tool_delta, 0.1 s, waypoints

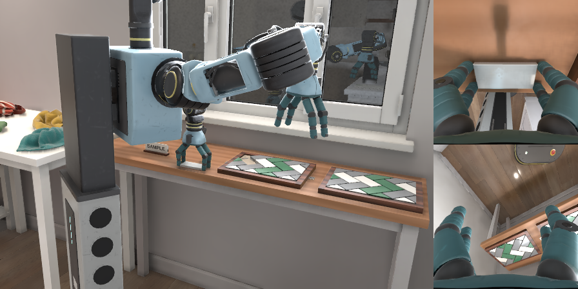R 220 231 969, 0 100 0, -53 0 85, 112, tips 19 -66 131, 19 66 131, -19 66 131, -19 -66 131. L -73 490 1399, 0 100 0, 91 0 -42, 92, tips 19 53 131, 19 -55 131, -19 -53 131, -19 52 131. Base. Camera 506, 1 28 96, 100 -3 0

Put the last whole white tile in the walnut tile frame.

R500500500500500500500t500500500i500500500m500500500r500500500 L500500499500498500481t500489500i500517501m500516501r500484501 B500500500
